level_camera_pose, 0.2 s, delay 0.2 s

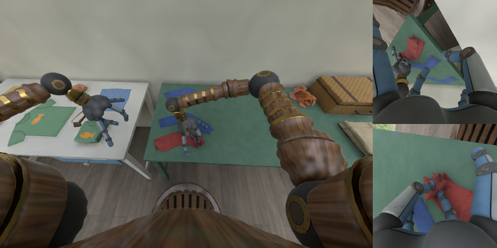R 72 715 357, 50 80 -33, -67 60 43, 1, tips 0 -9 180, 115 0 177, 0 11 179, -116 0 177. L -362 559 392, 43 90 4, -90 43 -8, 51, tips 0 35 179, 146 0 157, 0 -35 179, -146 0 158. Base. Head 0 56. Camera 1548, 0 83 55, 100 0 0
R518679339550580467433560543001t500500500i500500500m500500500r500500500 L410640348543590504410543492051t500500500i500500500m500500500r500500500 B500500500 E500500

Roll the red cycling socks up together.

R517680340554577465436564542000t500512493i501500500m500486492r500500499 Lt500501500m500500499
